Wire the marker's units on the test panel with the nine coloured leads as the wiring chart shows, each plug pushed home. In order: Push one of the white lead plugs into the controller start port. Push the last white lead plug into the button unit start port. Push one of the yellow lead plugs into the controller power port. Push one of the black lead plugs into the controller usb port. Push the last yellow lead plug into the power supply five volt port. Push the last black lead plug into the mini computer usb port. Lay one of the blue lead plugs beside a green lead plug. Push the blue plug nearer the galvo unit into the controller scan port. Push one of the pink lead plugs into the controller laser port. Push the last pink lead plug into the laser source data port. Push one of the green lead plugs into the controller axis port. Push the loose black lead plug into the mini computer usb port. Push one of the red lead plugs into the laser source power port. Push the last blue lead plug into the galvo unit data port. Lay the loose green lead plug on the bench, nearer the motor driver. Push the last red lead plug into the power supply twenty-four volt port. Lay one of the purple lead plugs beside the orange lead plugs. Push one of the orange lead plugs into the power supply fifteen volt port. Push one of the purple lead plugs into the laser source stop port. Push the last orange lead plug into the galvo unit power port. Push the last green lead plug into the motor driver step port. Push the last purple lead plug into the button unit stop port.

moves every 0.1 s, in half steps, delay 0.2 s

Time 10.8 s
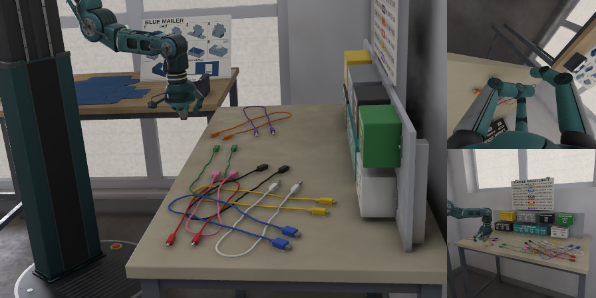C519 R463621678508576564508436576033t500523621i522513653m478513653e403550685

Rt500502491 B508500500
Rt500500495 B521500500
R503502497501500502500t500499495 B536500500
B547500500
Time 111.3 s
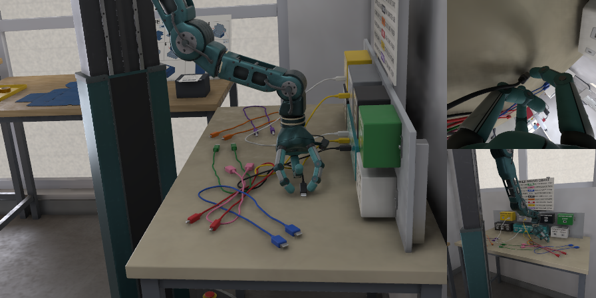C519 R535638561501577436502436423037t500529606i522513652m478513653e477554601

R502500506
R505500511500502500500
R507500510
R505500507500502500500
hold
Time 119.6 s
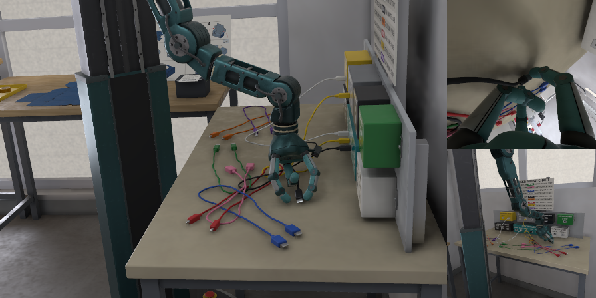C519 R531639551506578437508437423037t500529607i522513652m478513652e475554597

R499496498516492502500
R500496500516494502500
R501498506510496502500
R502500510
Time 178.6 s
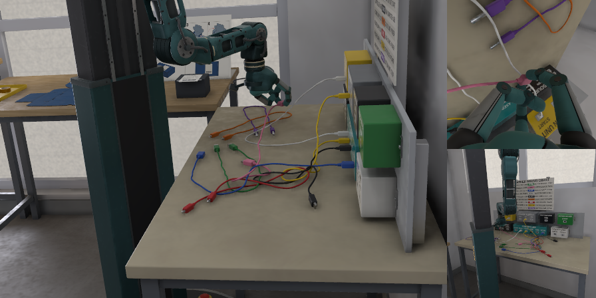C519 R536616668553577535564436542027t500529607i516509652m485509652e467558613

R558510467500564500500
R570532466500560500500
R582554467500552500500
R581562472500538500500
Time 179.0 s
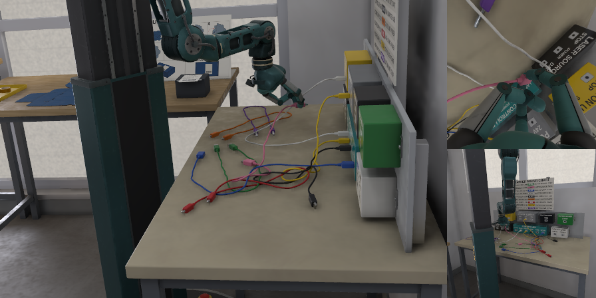C519 R546616662563577511575436513027t500530607i516509652m485509652e472557617

R572558480499524498500
R552544489497510497500
R534528492
R517514495
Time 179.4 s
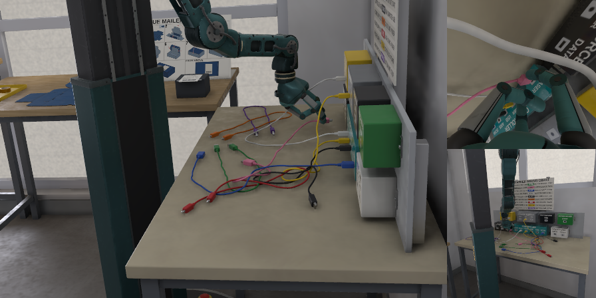C519 R564630655564576491576435490027t500529607i515509651m485509652e490549626

R510506498
R504504500
hold
hold
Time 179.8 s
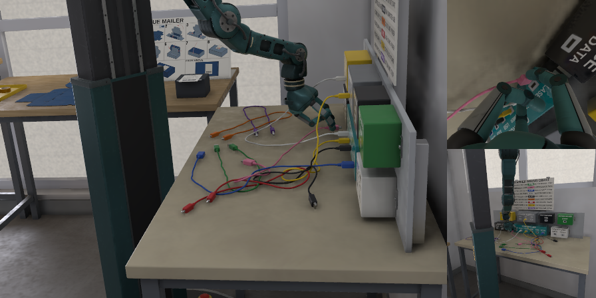C519 R568632655565576490575435491027t500530607i515509651m485509652e495546628

hold
hold
hold
hold
hold
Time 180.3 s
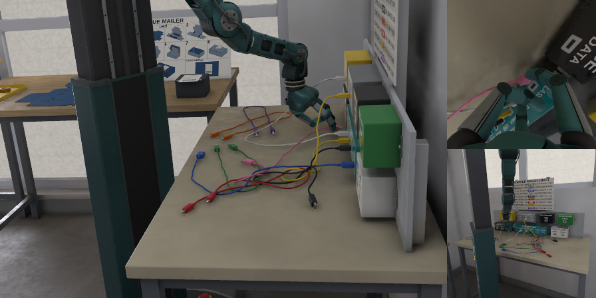C519 R568633655565576490575435491027t500530607i515509651m485509652e495546628

hold
hold
hold
hold
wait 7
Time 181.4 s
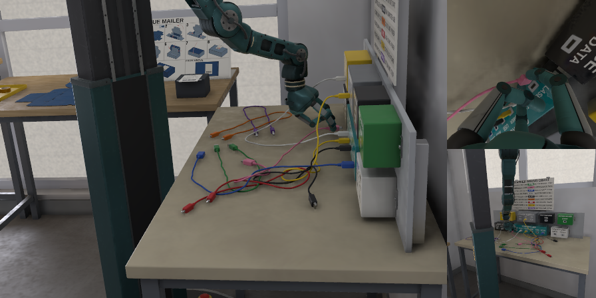C519 R568633655565576490575435491027t500529607i515509651m485509652e495546628

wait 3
R501498497499500498500
R501496493
R502494490
R502494490
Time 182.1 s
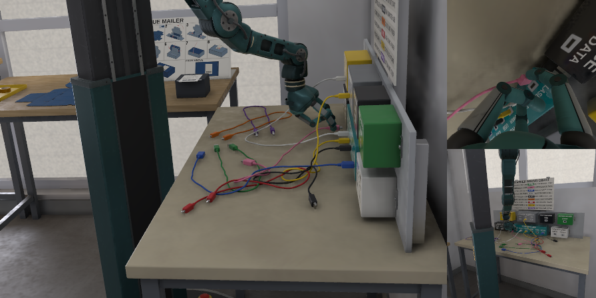C519 R568632654565575490575434492027t500529607i515509651m485509652e494547627

R502496490
R502496490
R504494490
R504494490
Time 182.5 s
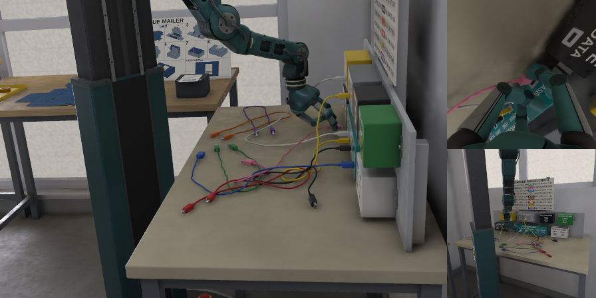C519 R569631652565575490575434491027t500530607i515509651m485509652e493547626

R506496493
R507500495
R509500496
R509500496
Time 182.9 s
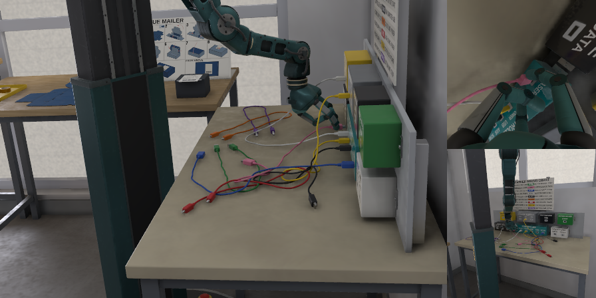C519 R570631650565575490575434491027t500529607i515509651m485509652e493548625

R510500498
R512500497
R514498498
R516498497499500498500
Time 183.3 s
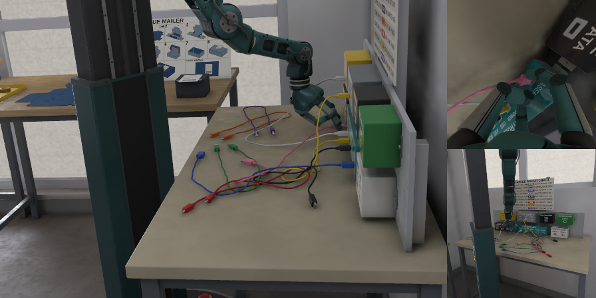C519 R571631650565575490575434492027t500530607i515509651m485509652e496546626

R519498498
R521498498
R523498499
R525498498
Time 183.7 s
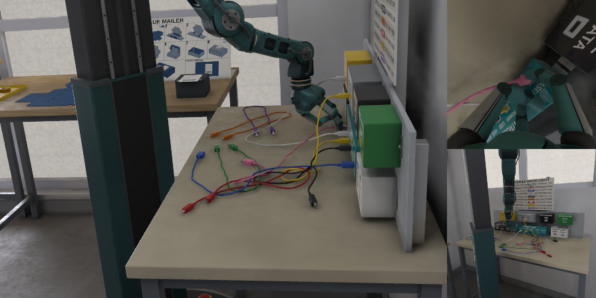C519 R572631649565575490575434492026t500529607i515509651m485509652e497545626

R527496497
R525498498
R527498497
R504502498500500500500
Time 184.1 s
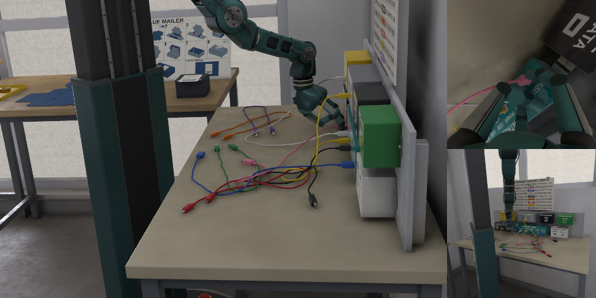C519 R574631649565575490575434492026t500529607i515509651m485508651e499544627

R504500498
hold
R506500499
hold
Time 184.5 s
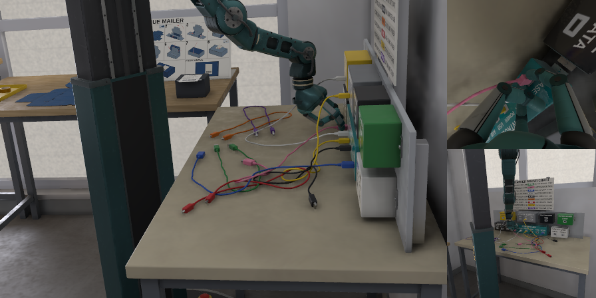C519 R573631649565576490575435492026t500530607i515509651m485509651e498544626

hold
R506498498501500497500i489494494m511494494
Ri510506500m489506500
Ri509505498m491505498
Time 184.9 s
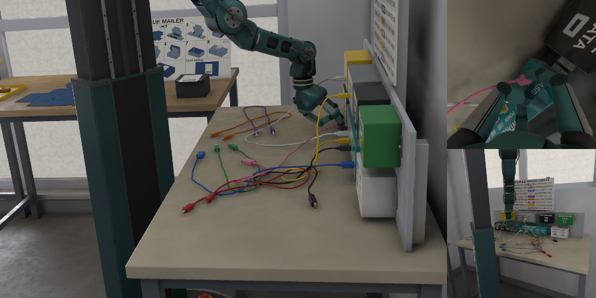C519 R573631649565575490575434492026t500529607i516509651m485509651e499544627

R506498499i509505498m491505498
Ri505503500m495503500
Ri500500502m500500502
Ri498499503m502499503
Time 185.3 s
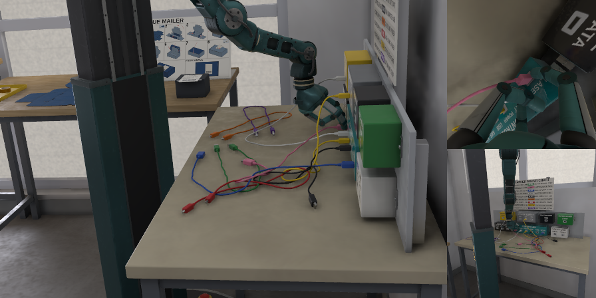C519 R574631649566575490574434492040t500530607i524514649m477513649e498545626

Ri497498502
hold
hold
hold
